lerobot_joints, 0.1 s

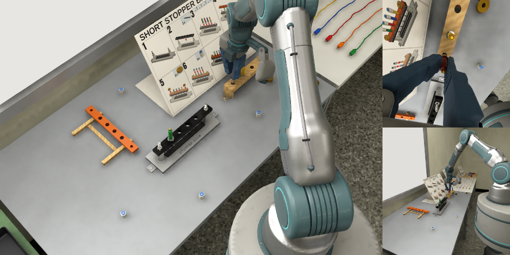R joints 31 49 93 0 38 -126, 545 -304 100, 0 0 -100, -100 -9 0, 10. Torso joints 276. Camera -98 416 1187, 43 -36 -82, -64 -77 0
{"j1.pos": 30.6, "j2.pos": 48.6, "j3.pos": 93.1, "j4.pos": -0.2, "j5.pos": 38.0, "j6.pos": -125.8, "grip.pos": 11, "t1.pos": 275.8}

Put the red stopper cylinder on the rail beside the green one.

{"j1.pos": 30.1, "j2.pos": 43.5, "j3.pos": 96.1, "j4.pos": -0.2, "j5.pos": 40.3, "j6.pos": -125.3, "grip.pos": 0, "t1.pos": 275.8}
